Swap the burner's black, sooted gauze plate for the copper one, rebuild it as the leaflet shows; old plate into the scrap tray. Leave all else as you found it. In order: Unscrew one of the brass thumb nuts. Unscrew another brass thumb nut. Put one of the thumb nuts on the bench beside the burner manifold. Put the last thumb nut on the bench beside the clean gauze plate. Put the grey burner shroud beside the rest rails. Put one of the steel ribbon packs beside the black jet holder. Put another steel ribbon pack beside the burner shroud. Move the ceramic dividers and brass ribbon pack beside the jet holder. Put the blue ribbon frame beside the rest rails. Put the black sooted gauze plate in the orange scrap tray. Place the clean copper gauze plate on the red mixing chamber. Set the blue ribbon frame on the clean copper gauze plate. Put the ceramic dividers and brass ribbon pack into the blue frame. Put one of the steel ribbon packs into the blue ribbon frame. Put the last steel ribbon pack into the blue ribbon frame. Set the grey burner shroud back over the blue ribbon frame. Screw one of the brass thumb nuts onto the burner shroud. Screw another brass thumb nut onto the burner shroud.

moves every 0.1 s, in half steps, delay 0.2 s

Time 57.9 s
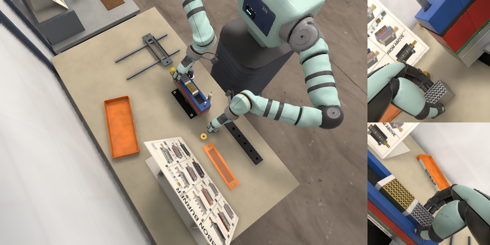C572 R503703366500600500418500443027t513520604i518559605m504561605e499632446 L539729318500600500582500557038t514486605i518435605m503435606e628670311

Rt501510498i500493499m500496500
Rt501510498m500496500
Rt501512497i499492498m500496499
Rt501514497i499491498m500495499 L500484504
Rt501515496i499490498 L500470504500504500500t500503500i500498500m500498500
R500492502t501516496i500489498m500495499 L500458504500516500500t500508500i500492500m500493500
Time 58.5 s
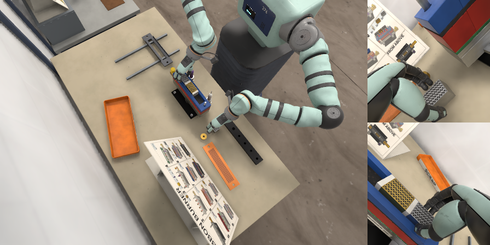C572 R502703366500600500418500443024t513521604i518558605m504559605e499632446 L539729318500600500582500557044t513489604i518433605m503432606e628669311

R500486502t501517495i500489497m500494498 L500450504500530500500t500513500i500487500m500487500
R502478504t502519495i500488497 L498442506500536500500t500516500i500485500m500485500
R502470504 L496438510500538500500
R500466502 L492434514500538500500i500495500
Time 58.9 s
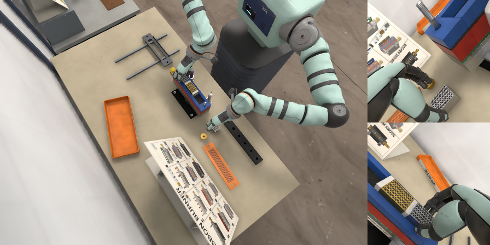C572 R502701366500600500418500443024t513521604i518558605m503558605e499630446 L538720319500600500590500544064t513498605i518422605m503423606e631662311

R500462502 L490436518500536500500
R500462504 L486438522500538500500
R500460504 L482442528500538500500
R496442506 L478446532500538500500
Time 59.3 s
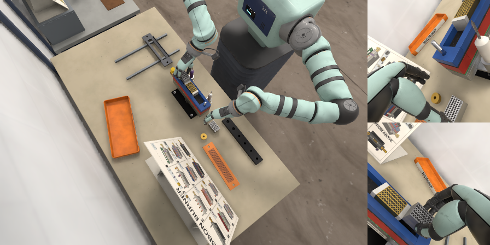C572 R502694366500600500418500443024t513522604i518558606m503558605e500627448 L536707321500600500599500517080t513507604i518414605m503415606e632657311

R486430514 L474450538500538500500
R460450532 L472456542500536500500
R435486547 L467462546500536500500
R429526551 L463468550500538500500
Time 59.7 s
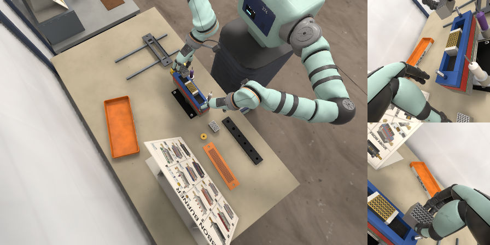C572 R500683367500600500418500443024t513522604i518558606m503558605e500621454 L531696328500600500599500488080t513507604i518414605m503415606e624657310

R431554549 L463476550500536500500
R440568543 L463484550500536500500
R446574539 L463490552500538500500
R452578537 L463496554500538500500
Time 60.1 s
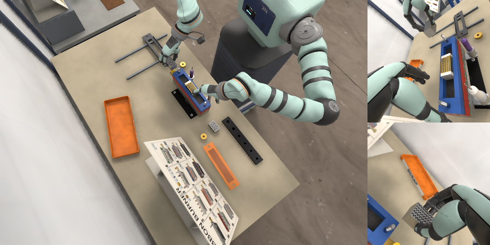C572 R484691378500600500418500443024t513522604i518558606m503558605e492627464 L523690338500600500592500461080t513507604i518414605m503415606e611659310

R454582535 L463504554500536502500
R458586534 L467514548500536502500
R464586528 L474522540500536500500
R476574520 L482526528500536500500
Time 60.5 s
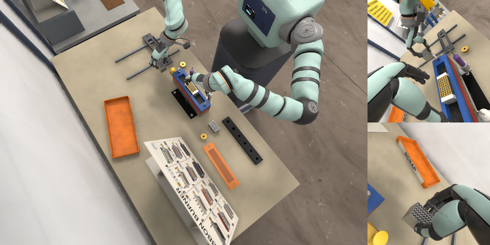C572 R473709385500600500418500443024t513522604i518558606m503558605e487638469 L515691349500600500577500436080t513507604i518414605m503415606e597664313

R488560512 L492524516500534502500
R498532506 L500512508500522502500
hold
L504496502500500500500
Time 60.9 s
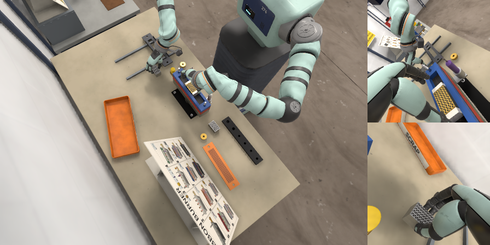C572 R468725389500600500418500443024t513522604i518558606m503558605e485647469 L511697354500600500558500418080t513507604i518414605m503415606e591669316

hold
R500496502
hold
L500498500
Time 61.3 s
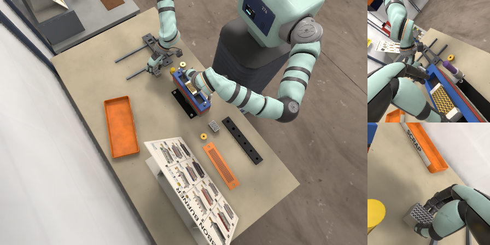C572 R469725389500600500418500443024t513522604i518558606m503558605e485647469 L511696354500600500557500418080t513507604i518414605m503415606e591669316

R500496500 L502498500
hold
hold
hold
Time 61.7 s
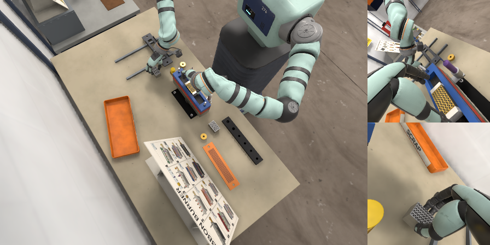C572 R468726388500600500418500443024t513522604i518558606m503558605e485647469 L511697354500600500557500418080t513507604i518414605m503415606e591669316

R504506502 L502516502
R504514504 L502532502
R504514502 L500530502
R502508502 L502518502
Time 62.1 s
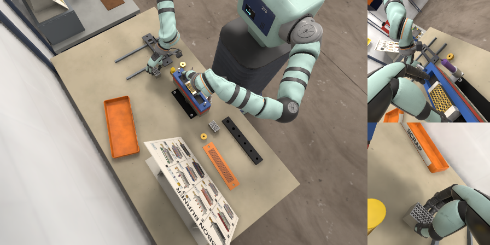C572 R468728389500600500418500443024t513522604i518558606m503558605e485648468 L511701354500600500557500418080t513507604i518414605m503415606e591671316

R502502502 L502508502
L502500502
hold
Rt501514496i499490497m500495498 Lt500496500i500502500m500502500
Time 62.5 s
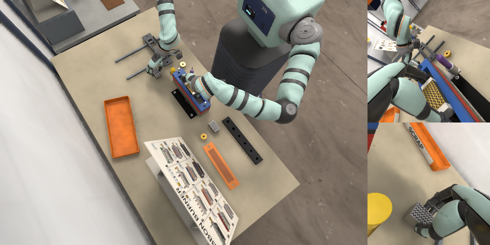C572 R469729388500600500418500443024t513522604i518558606m503558605e484649468 L511704354500600500557500418080t513507604i518414605m503415606e591673316

Rt500505499i500497499m500498499 Lt500491500i500508500m500508500
Rt500499500i500501500m500501500 Lt500488500i500511500m500511500
Rt500499500i500501500m500501500 Lt500490500i500510500m500511500
Rt500498500i500502500m500502500 Lt500496500i500501500m500500499
Rt500498500i500502500m500503500 Lt500490501i500504501m500500499
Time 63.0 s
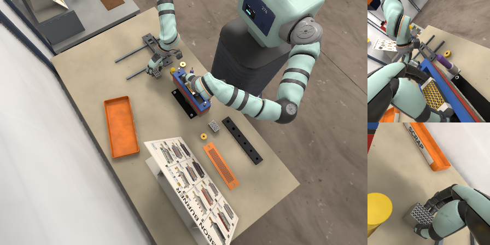C572 R469729388500600500418500443027t513520604i518560605m503560605e484649468 L511704354500600500557500418061t513498604i518424606m503424606e591673316

Rt500494500i500506500m500506500 Lt500483500i500508501m500503500
Rt500492500i500507500m500507500 Lt501482499i500511500m500505500
Rm500505500 Lt501482499i500513500m500508500
hold
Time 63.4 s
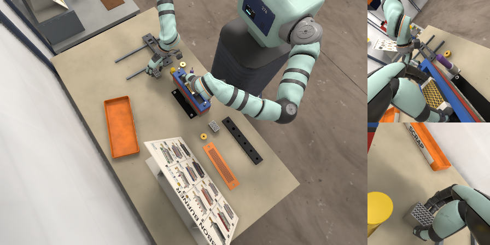C572 R469729388500600500418500443038t513515605i518565606m503565605e484649468 L511704354500600500557500418059t513495605i518424606m503423605e591673316

hold
hold
hold
hold
hold
hold
hold
hold
hold
Li499513500
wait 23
